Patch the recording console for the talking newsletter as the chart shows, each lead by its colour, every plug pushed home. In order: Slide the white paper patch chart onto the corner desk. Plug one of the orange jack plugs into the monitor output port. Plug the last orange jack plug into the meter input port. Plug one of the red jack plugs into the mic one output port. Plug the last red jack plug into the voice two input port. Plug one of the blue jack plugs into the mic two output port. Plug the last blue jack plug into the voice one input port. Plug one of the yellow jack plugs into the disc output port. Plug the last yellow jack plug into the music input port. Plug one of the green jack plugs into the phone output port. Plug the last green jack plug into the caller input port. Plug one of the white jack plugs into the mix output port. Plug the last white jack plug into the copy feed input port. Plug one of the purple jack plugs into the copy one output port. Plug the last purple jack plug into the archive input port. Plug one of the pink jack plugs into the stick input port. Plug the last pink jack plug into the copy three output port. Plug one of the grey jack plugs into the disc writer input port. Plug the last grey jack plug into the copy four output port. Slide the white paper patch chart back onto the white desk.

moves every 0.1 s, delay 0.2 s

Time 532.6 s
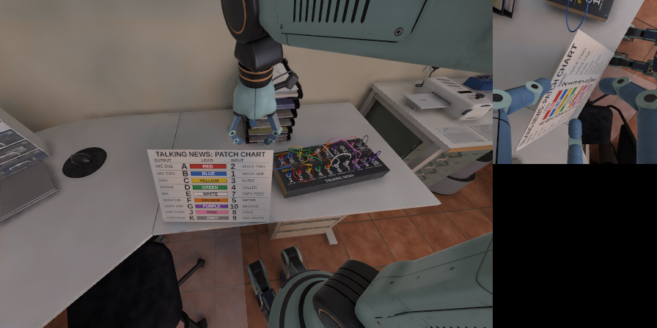C552 R503571332501599514498514401064t500460647i535520647m466520647e551506251

hold
hold
hold
hold
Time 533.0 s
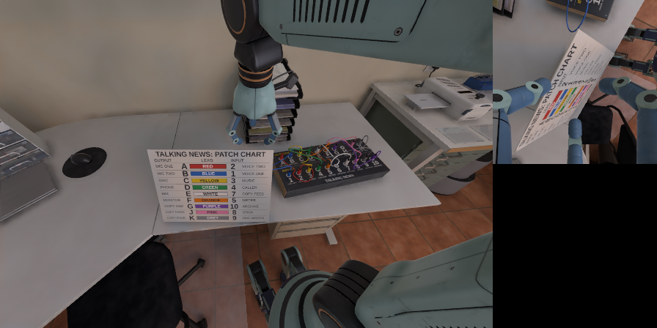C552 R503571332501599514498514401064t500460647i535520647m466520647e551506251

done
